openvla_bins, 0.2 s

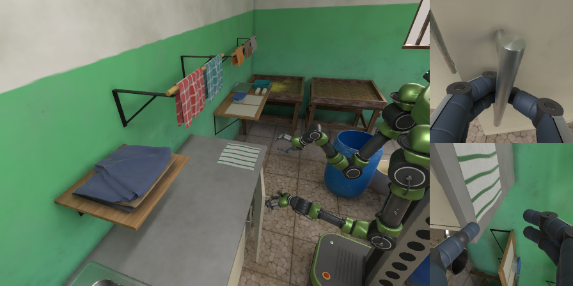R 406 6 1390, -80 3 59, -32 -86 -39, 53, tips 0 -36 146, 12 34 147, -12 34 147. L 318 372 1348, -82 30 49, 28 -54 79, 0, tips 0 -3 139, 12 6 140, -12 1 142. Base. Camera 1838, -5 -83 -56

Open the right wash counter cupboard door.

128 128 128 128 128 128 107 128 128 128 128 128 128 128 128 128 147 127 128 128 128 127 0 128 128 128 128 128 128 128 128 128 128 128 128
